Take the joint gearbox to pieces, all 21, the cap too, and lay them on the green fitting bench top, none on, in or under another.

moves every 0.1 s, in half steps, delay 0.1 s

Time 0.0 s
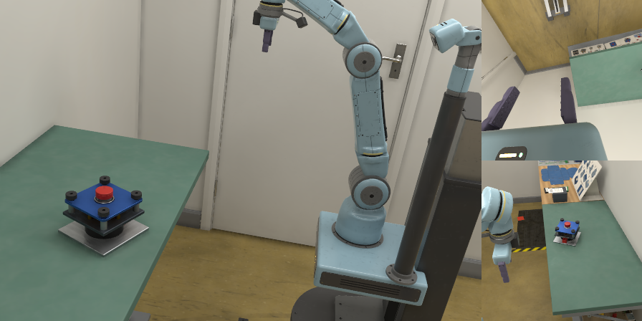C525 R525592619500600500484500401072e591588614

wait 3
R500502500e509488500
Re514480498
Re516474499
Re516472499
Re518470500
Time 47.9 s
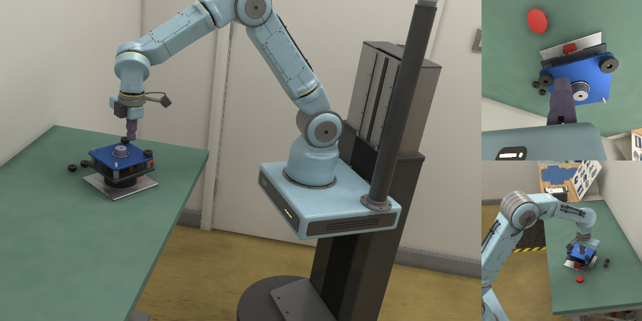C525 R442646569500600500567500426000e509559598

R496532503
R500530518
R504514533
R498502537500500500500
R483502539
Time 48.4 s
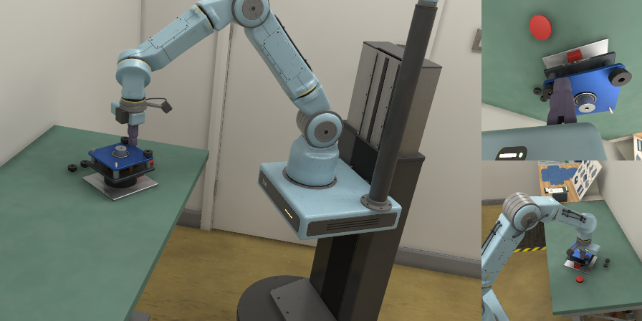C525 R443651573501600500567499426000e507559600

R469502536
R466502524
R462502504
R463502489
R470502470
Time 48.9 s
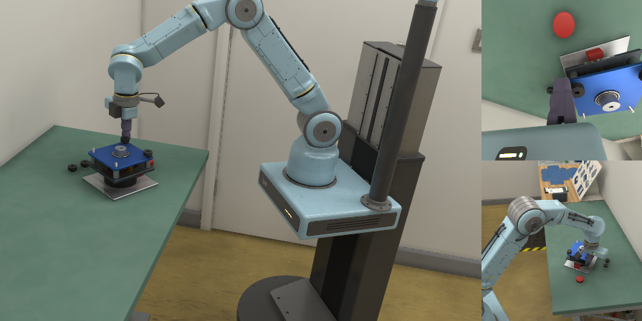C525 R434651579500600500567500426000e503563602

R480502464
R499500462
R516500459
R530500461
R534500476
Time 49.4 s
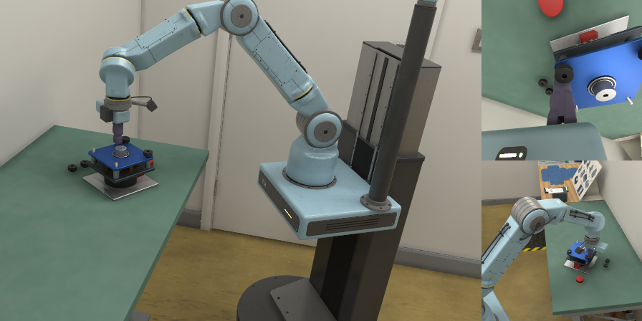C525 R434651570500600500567500426000e502564598

R535500492
R536500509
R530500526
R520500532
R503498535
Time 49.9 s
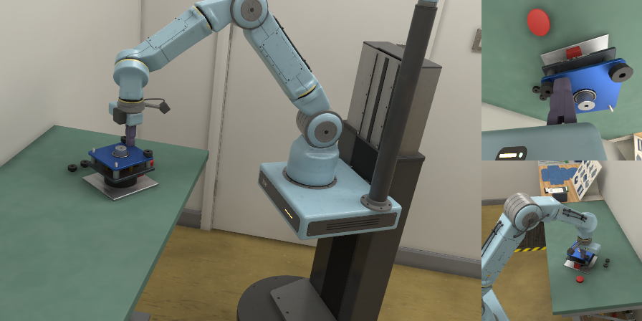C525 R442651571500600499567500426000e507560599

R485498540
R469500536
R467500522
R462500504
R463500489
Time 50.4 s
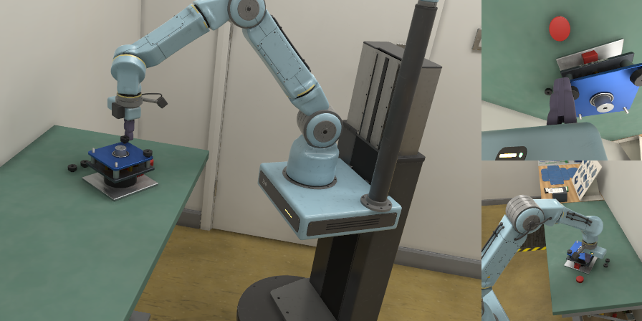C525 R437651580501600500567500426000e504562602

R468500469
R482500460
R499500457
R516500454
R529500459
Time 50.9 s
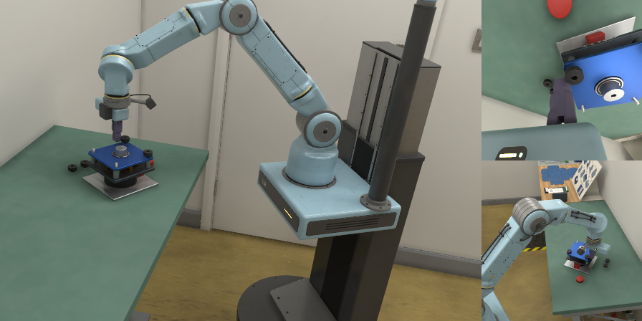C525 R433651572500600500567500426000e501565598

R532500475
R535500492
R536500509
R530500526
R520500532
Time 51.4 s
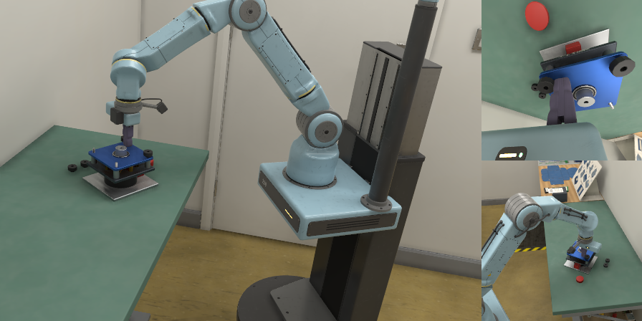C525 R441651570500600500567500426000e507560598

R503500535
R485500540
R469500536
R465500521
R463500502
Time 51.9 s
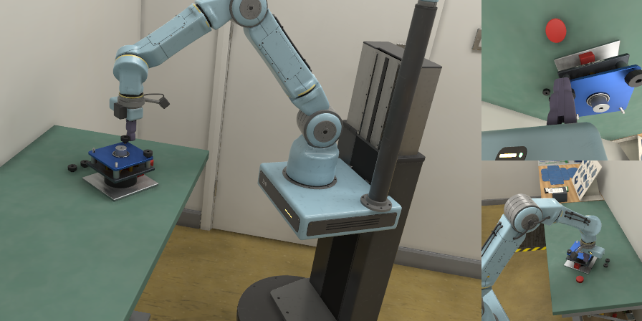C525 R439651579501600500567499426000e505561602

R463500489
R469500472
R481498466
R498500463
R514500462498500499531
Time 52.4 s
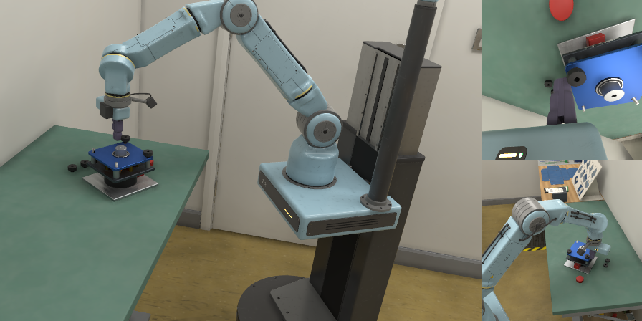C525 R432651573500600500567500426000e501565599

R521500466
R515500474
R509500482
hold
hold
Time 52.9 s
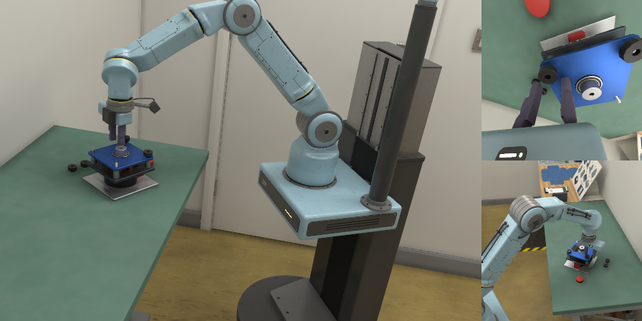C525 R435651568500600500567499426031e503564596

hold
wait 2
R507500503
R514498507
R518498513
R517500515
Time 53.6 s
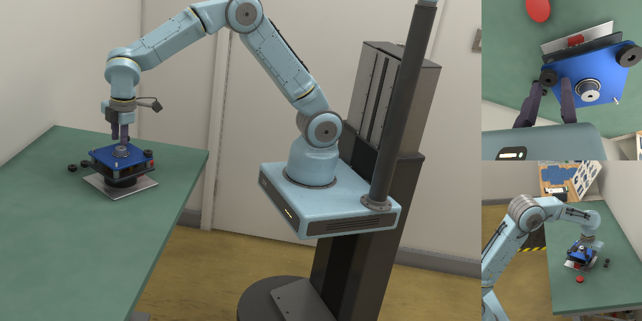C525 R438651569500600499567499426031e504562597

R511500514
R505500509
R502500505
hold
hold
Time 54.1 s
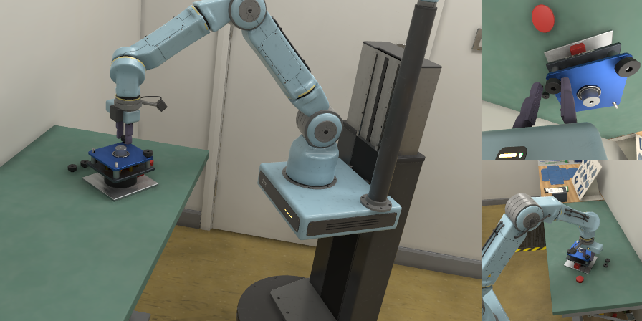C525 R439650571500600499567499426031e506561599

R500500500502500501488
hold
R500500500500500500500
hold
hold
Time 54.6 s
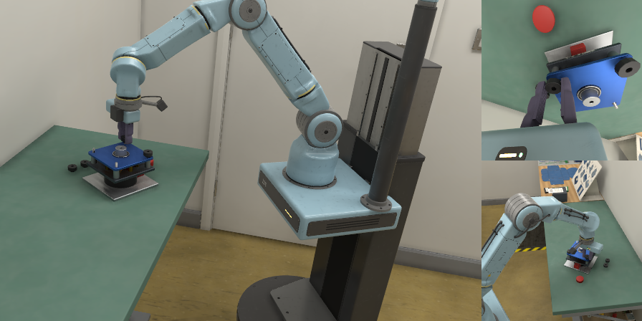C525 R439650571500600500567500426023e506561599

hold
R500500500500500500495
R500498500
R500494500
R500494500
hold
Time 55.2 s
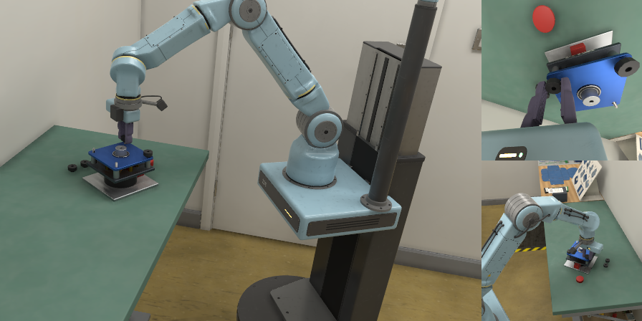C525 R439650571500600500567500426023e506561599

hold
R491482509
R483472521
R466490543
R456526554
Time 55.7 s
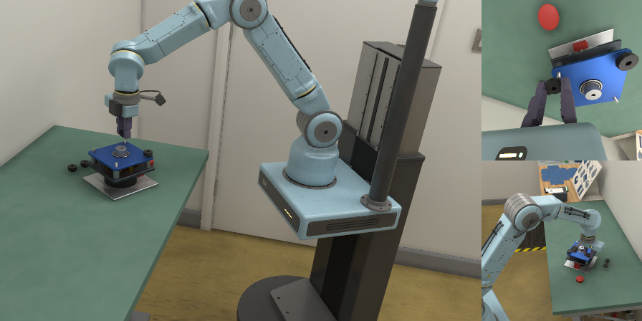C525 R437646575500600500567500426023e505561601

R457556552
R466574542
R479582525
R489580514
R497564507
